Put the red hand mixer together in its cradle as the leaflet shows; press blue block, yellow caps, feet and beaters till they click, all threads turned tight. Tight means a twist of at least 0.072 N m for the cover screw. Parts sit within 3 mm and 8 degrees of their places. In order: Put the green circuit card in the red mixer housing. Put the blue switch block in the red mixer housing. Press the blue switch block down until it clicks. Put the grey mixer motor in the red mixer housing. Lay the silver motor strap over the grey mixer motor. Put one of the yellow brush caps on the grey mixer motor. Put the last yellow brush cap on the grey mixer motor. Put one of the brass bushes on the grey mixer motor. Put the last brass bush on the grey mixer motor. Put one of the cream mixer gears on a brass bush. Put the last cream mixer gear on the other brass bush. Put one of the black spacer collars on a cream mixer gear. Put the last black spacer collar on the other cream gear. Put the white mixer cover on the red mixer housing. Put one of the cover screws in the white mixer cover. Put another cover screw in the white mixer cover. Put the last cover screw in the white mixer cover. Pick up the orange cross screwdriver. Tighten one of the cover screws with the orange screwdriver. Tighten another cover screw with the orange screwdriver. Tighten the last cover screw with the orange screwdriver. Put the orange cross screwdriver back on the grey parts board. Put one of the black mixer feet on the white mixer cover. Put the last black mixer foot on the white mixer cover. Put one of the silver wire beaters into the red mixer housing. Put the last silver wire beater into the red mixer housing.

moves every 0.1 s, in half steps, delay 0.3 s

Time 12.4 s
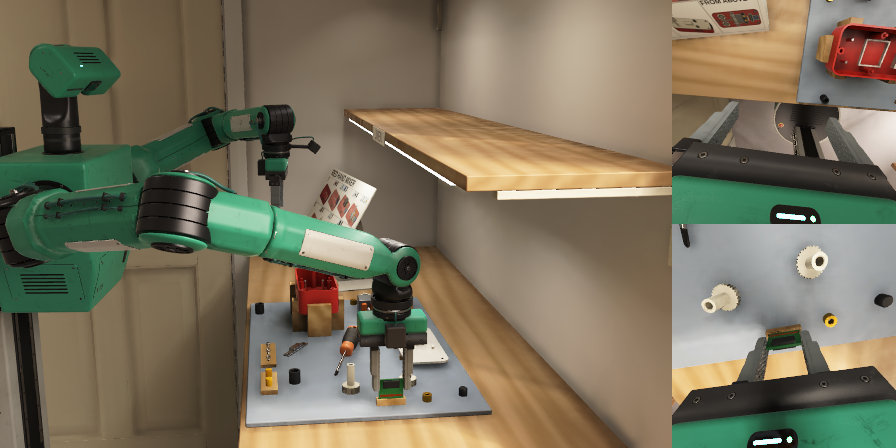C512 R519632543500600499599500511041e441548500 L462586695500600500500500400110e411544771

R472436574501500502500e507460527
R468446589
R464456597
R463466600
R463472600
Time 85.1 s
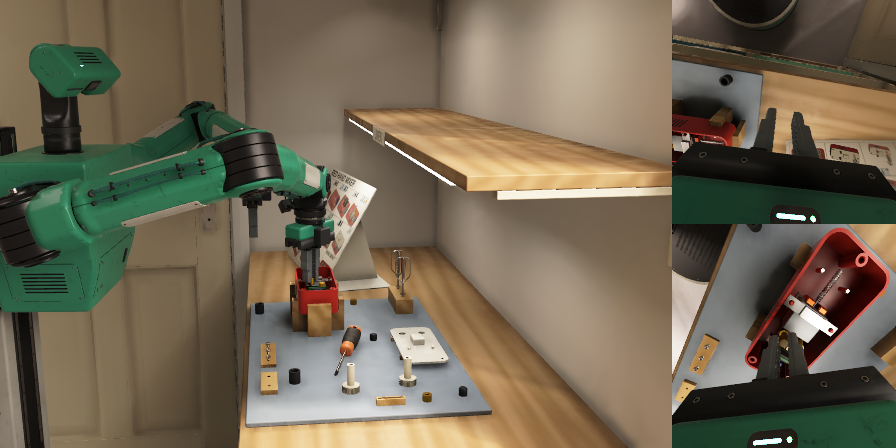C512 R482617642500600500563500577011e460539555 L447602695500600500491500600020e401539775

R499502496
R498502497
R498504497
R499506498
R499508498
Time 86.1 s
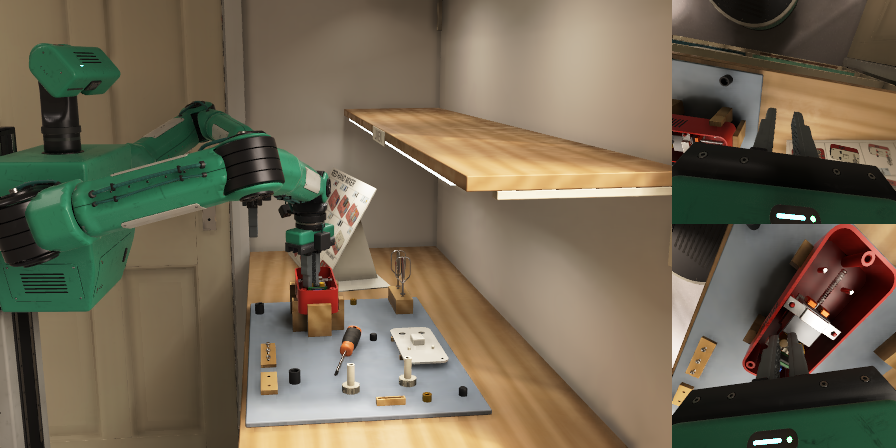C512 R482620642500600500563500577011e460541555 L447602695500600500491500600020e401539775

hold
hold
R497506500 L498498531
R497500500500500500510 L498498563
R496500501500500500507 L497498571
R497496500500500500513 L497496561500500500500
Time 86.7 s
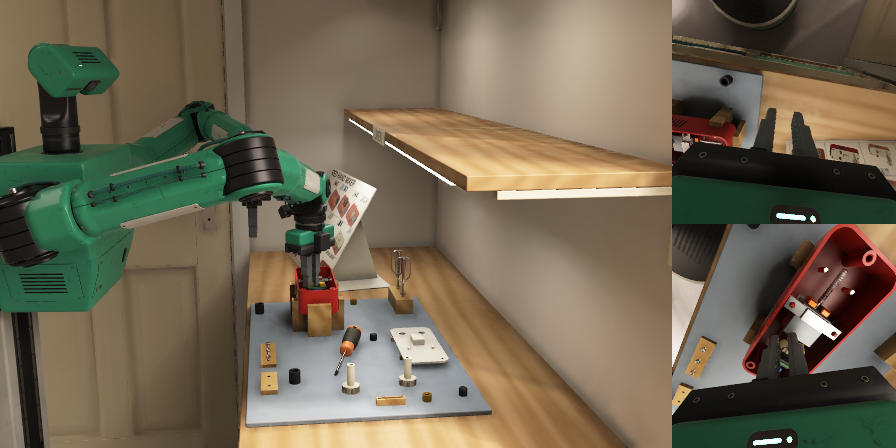C512 R482620642500600500563500577011e461541555 L447602699500600500491500600020e399540776

R497484495 L497496534500500500500
R500470493
R508466477
R520470459e493484473 L498498497
R534476434
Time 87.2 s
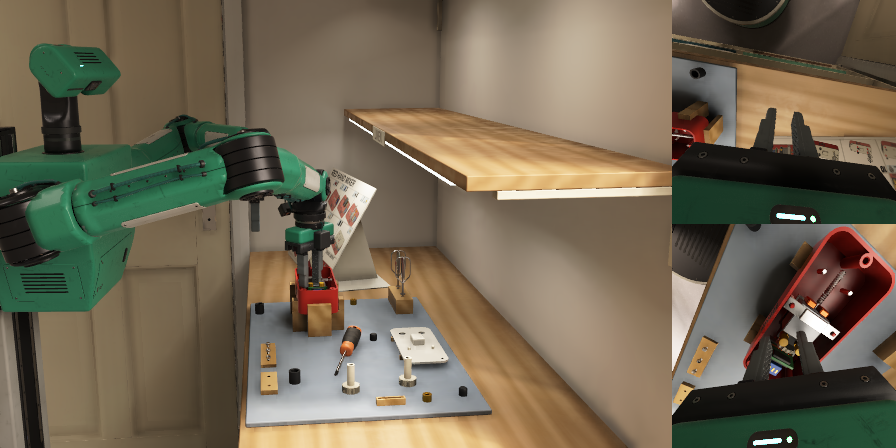C512 R482617642500600500563500577032e460540554 L446602710500600499491501600020e388549782

R544480414
R551486402
R551492400
R551496400e485508437
R551500400e484508443
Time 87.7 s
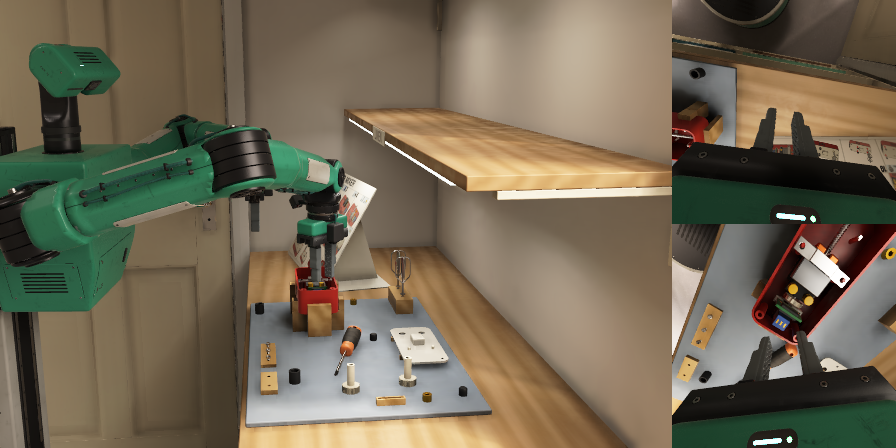C512 R492611624500600500563500577032e457538539 L446602710500600500491500600020e388549782

R551502400499498498500
R551504400
R552506401
R552510401
R551514402e490518468
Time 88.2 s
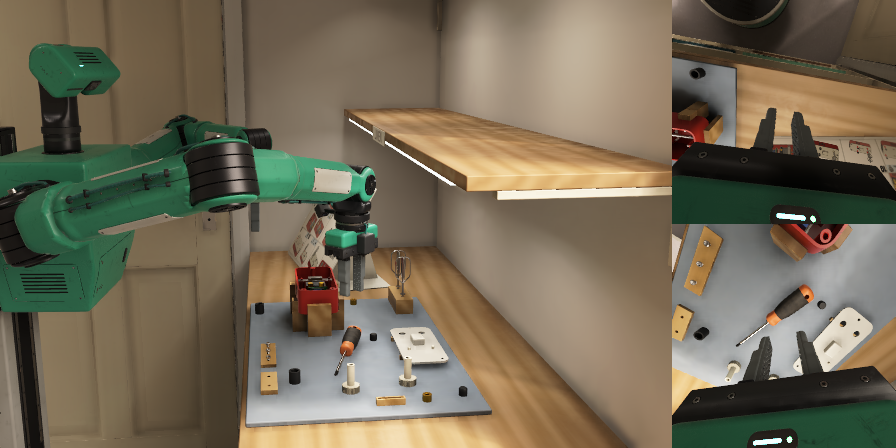C512 R507611598500600500562500578032e453541523 L446602710500600500491500600020e387549782

R550516401e490518473
R550520401e494522477
R549526404
R549532406
R545542409
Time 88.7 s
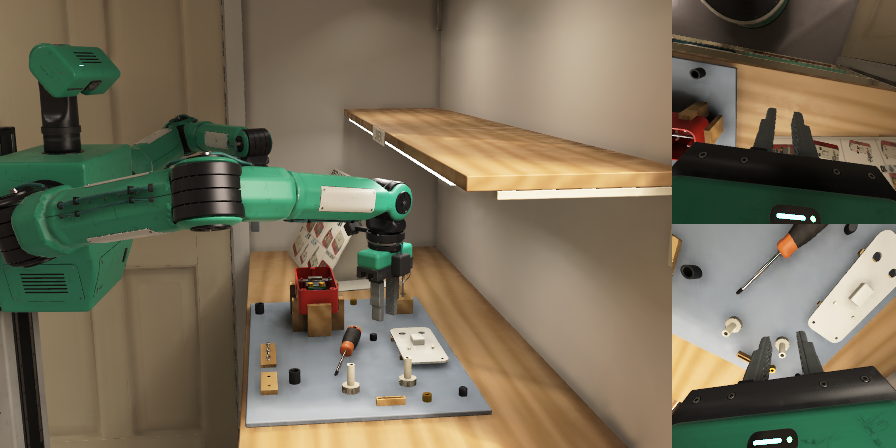C512 R521616571500600500562500578032e449546513 L446602710500600500491500600020e387549782

R539550421
R534558434
R521560458
R508554480
R500532493
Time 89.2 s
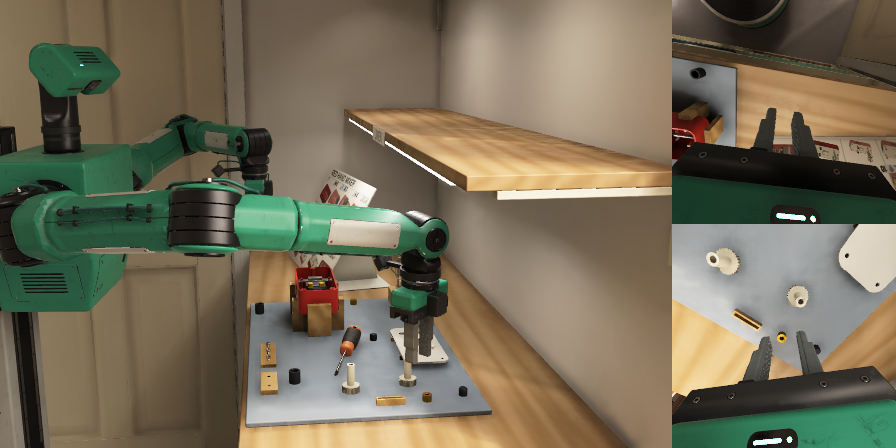C512 R533628549500600500562500578032e450556511 L446602710500600500491500600020e387549782

hold
hold
hold
hold
hold
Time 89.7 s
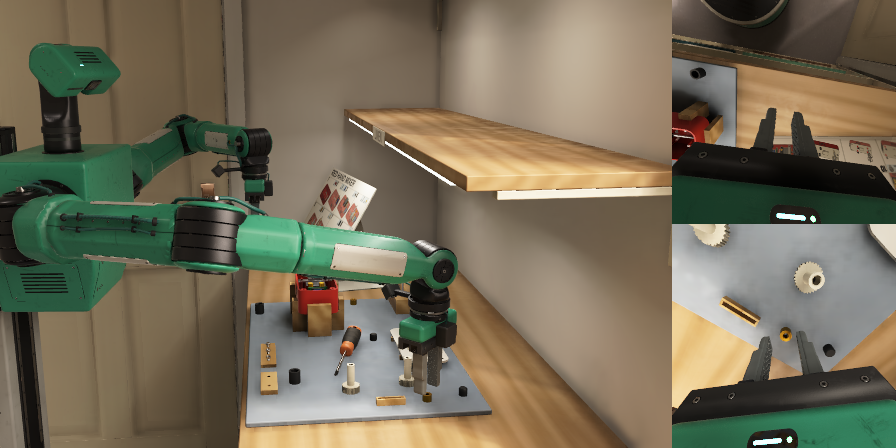C512 R535636546500600500562500578032e450560511 L446602710500600500491500600020e387549782

L499498498
L499498496
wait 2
L497498500
hold
R500504500
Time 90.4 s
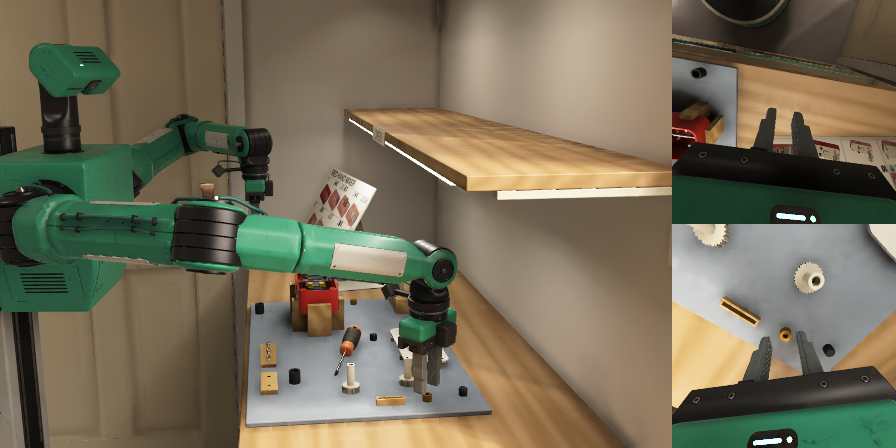C512 R535636546500600500562500578032e450560511 L447602710500600500491500600020e388549782

R501516502
R501524502500502500500
R500524500
R499518498
R497508500
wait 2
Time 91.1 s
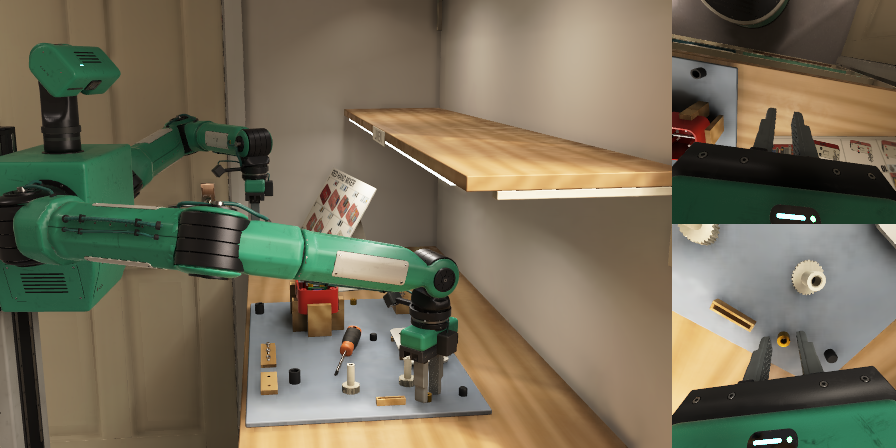C512 R535641547500600500563500578032e451563512 L447602710500600500491500600020e388549782

R497500500500500500468
hold
hold
hold
hold
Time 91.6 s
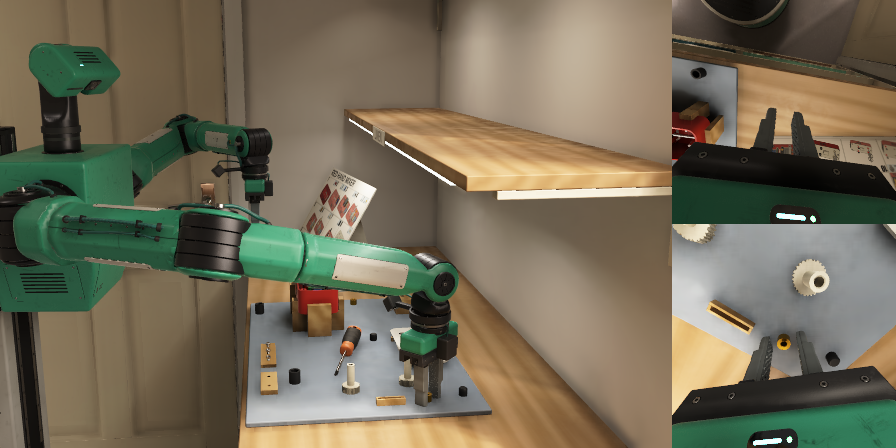C512 R535641547500600499563500578015e451563513 L446602710500600500491500600020e388549782

hold
R496470505500498500500e501484504
R492440513500496500500e500466503
R482422533502494499500e497458500
R470426554502490499500
R462434571500486500500 L497498500
R459444583500484500500
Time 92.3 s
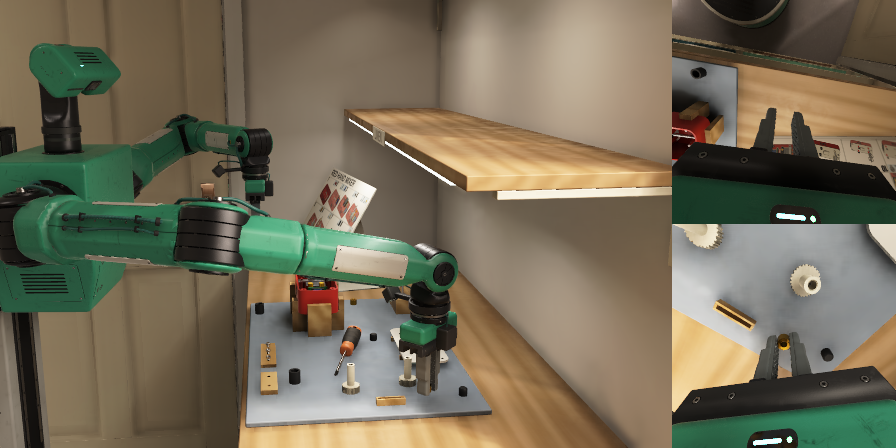C512 R534633549500600500562500579015e450557512 L447602710500600500491500600020e388549782

R456454593501482502500
R453462595501482502500
R453470595500482500500e512476533
R451474596500482500500e513474540
R451476596500480500500
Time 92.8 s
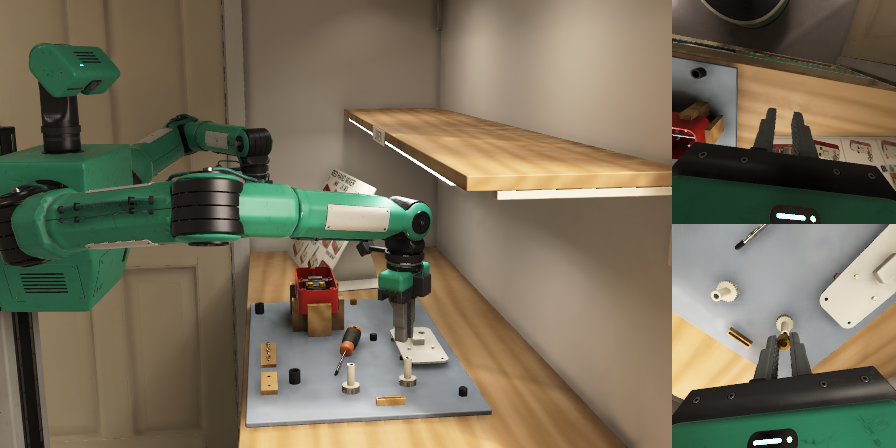C512 R524618570500600500550500587015e451548515 L447602710500600500491500600020e388549782

R451480596501480502500
R449482598501482502500
R449484598502482499500
R449488598502482499500
R451490596501480502500e518492563
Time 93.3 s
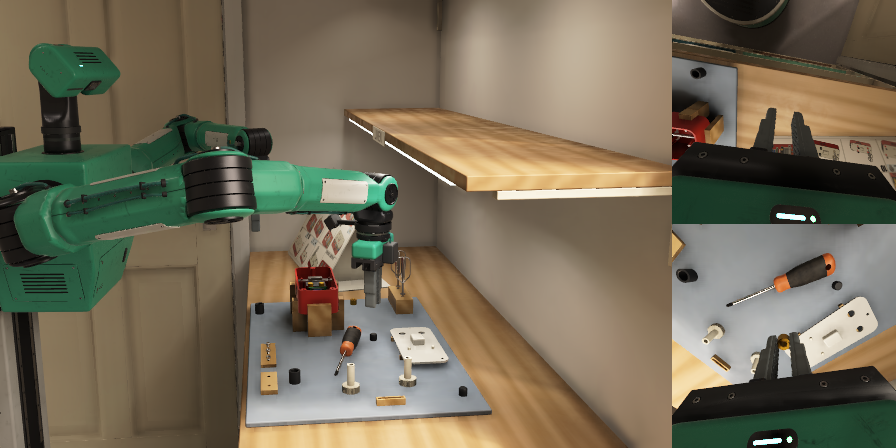C512 R511613597500600500534500594015e454543526 L447602710500600500491500600020e388549782

R449492598501480502500e517492569
R449494598500482500500e514492571
R449496598502482499500
R449496598502480499500
R449500598501480502500
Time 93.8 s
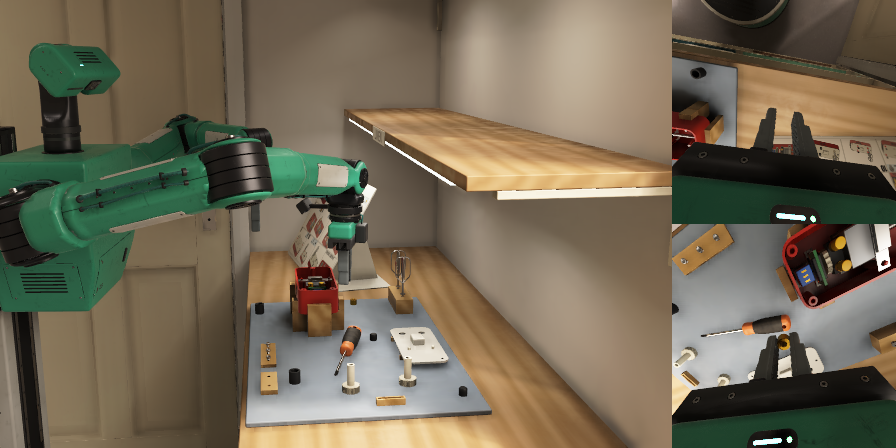C512 R498610624500600500517500599015e459540543 L447602710500600500491500600020e388549782

R449504598501482502500
R450508595502482499500
R452512588502482499500
R461518569502486499500
R473524549502490499500
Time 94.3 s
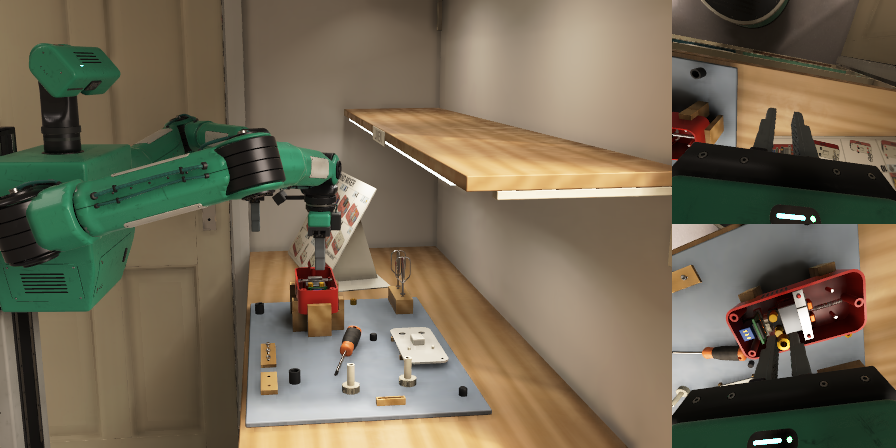C512 R484611653500600499497501600015e461542564 L447602710500600500491500600020e388549782

R486536522e501518529
R493540505
R498526497
hold
hold
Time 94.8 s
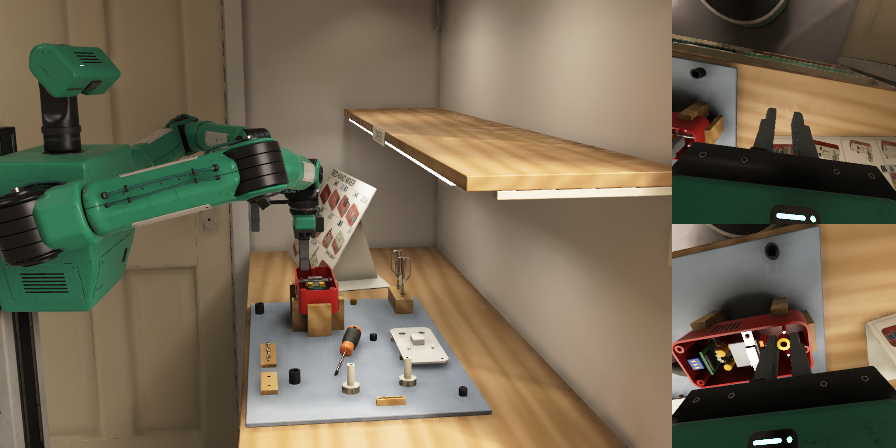C512 R478619665500600500489500599015e461546575 L447602710500600500491500600020e388549782

hold
hold
R499498498
hold
R498498497
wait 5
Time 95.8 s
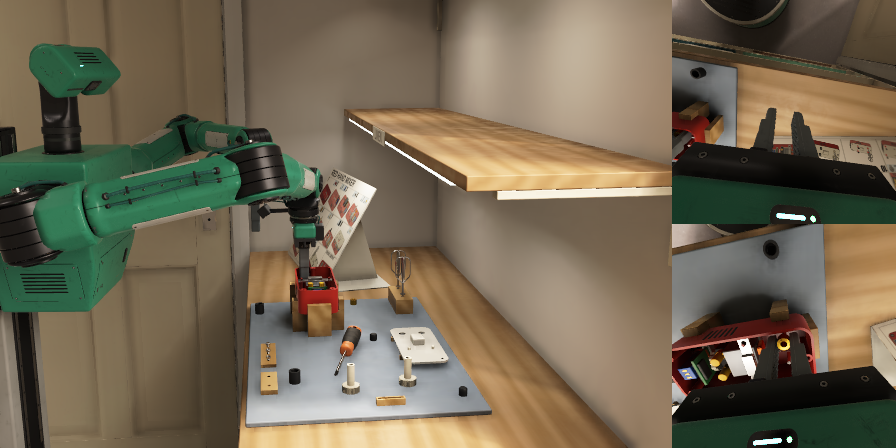C512 R478621664500600500489500599015e461546575 L447602710500600500491500600020e388549782

R497500500
R499502498
R499504498
R500504497
R499504498
R498504497
R496506498
R499506498
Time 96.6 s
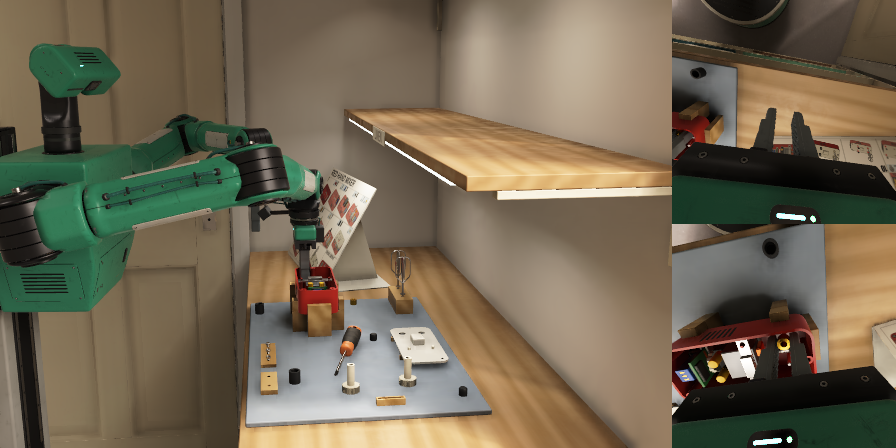C512 R478622664500600500489500599015e461547575 L447602710500600500491500600020e388549782

R499508498
R499514498
R499498498
R499498498
hold
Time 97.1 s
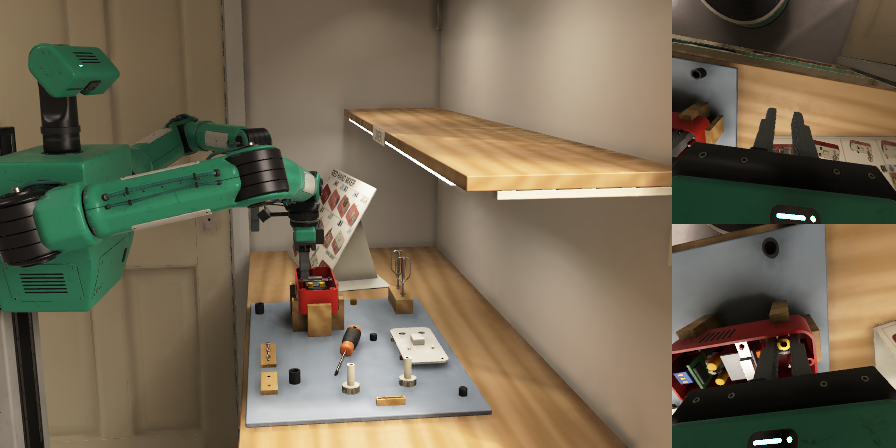C512 R478623664501600500489500599015e461548575 L446601710500600500491500600020e388549782

hold
hold
hold
hold
R496496498
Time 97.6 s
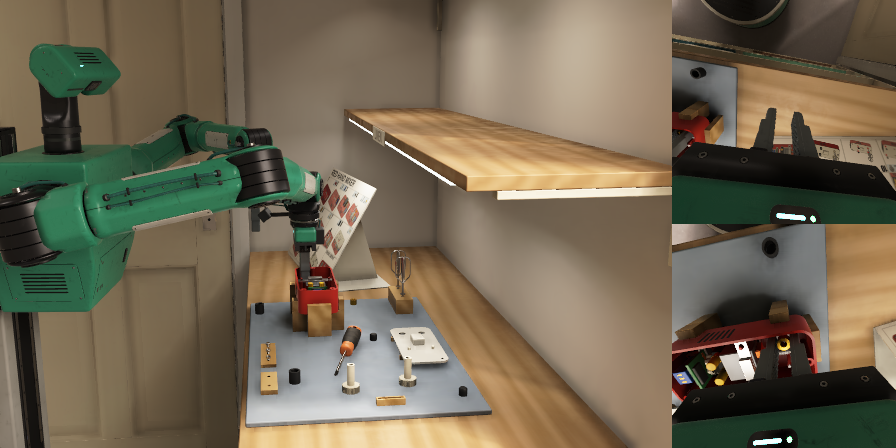C512 R478623664500600500489500599015e461548575 L447602710500600500491500600020e388549782

R496494498
hold
R497498500
R497504500
R497508500
R498508497
R498512497
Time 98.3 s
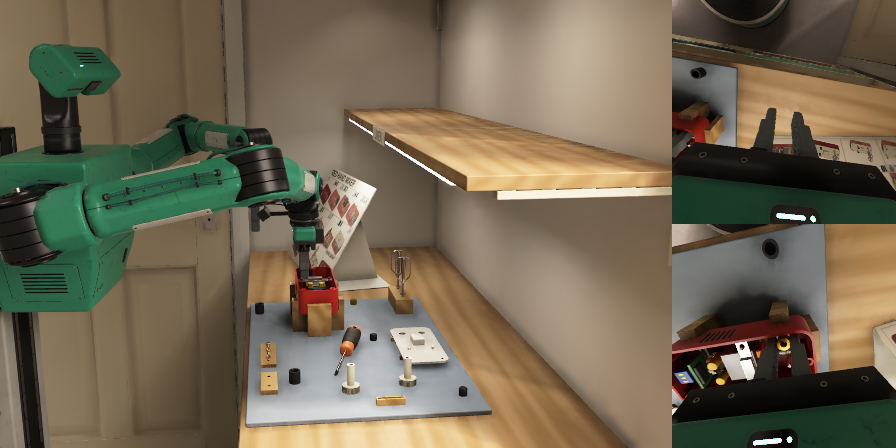C512 R478623665500600500489500599015e461548575 L447602710500600500491500600020e388549782

R498516497
R499498498500500500500
hold
hold
hold
